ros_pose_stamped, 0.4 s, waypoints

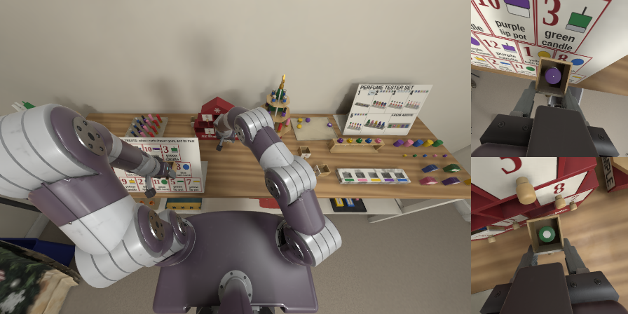R 579 43 95, 36 -5 -93, -14 -99 0, 52. L 307 292 192, 25 -1 -97, 0 -100 1, 52. Base. Head 0 57. Camera 12 2 788, 54 0 -84, 0 -100 0
right_pose: {position: {x: 0.5788, y: 0.0431, z: 0.0948}, orientation: {x: 0.980, y: -0.070, z: 0.187, w: 0.013}}
right_gripper: {position: 0.0518}
left_pose: {position: {x: 0.3073, y: 0.2919, z: 0.1917}, orientation: {x: 0.992, y: 0.002, z: 0.128, w: 0.003}}
left_gripper: {position: 0.0517}
base: {forward: 0.0000, left: 0.0000, turn_left: 0.000}
head: {pan: -0.001, tilt: 0.994}

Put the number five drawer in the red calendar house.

right_pose: {position: {x: 0.5876, y: 0.0420, z: 0.0923}, orientation: {x: 0.977, y: -0.070, z: 0.201, w: 0.012}}
right_gripper: {position: 0.0417}
left_pose: {position: {x: 0.3075, y: 0.2919, z: 0.1918}, orientation: {x: 0.992, y: 0.001, z: 0.129, w: 0.002}}
left_gripper: {position: 0.0416}
base: {forward: 0.0000, left: 0.0001, turn_left: 0.000}
